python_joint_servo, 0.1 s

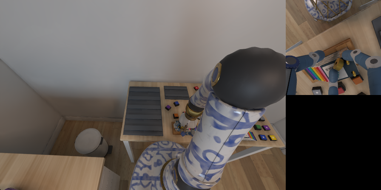R joints -1 11 -17 146 4 25 -50, 302 -75 75, -4 -2 -100, 86 50 -4, 37, tips 0 -26 146, 23 13 147, -23 13 147. Torso joints 545. Base. Camera 16 153 743, 62 1 -78, 2 -100 0
arm.servo_j([-0.018, 0.197, -0.305, 2.542, 0.070, 0.444, -0.876])
arm.gripper.move(0.037)
arm.move_thumb(0.000, -0.026, 0.146)
arm.move_index(0.023, 0.013, 0.147)
arm.move_middle(-0.023, 0.013, 0.147)
torso.move(0.545)
base.move(0.000, 0.000, 0.000)

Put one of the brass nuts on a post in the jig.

arm.servo_j([-0.018, 0.200, -0.304, 2.539, 0.071, 0.445, -0.876])
arm.gripper.move(0.027)
arm.move_thumb(0.000, -0.018, 0.146)
arm.move_index(0.019, 0.010, 0.147)
arm.move_middle(-0.018, 0.010, 0.147)
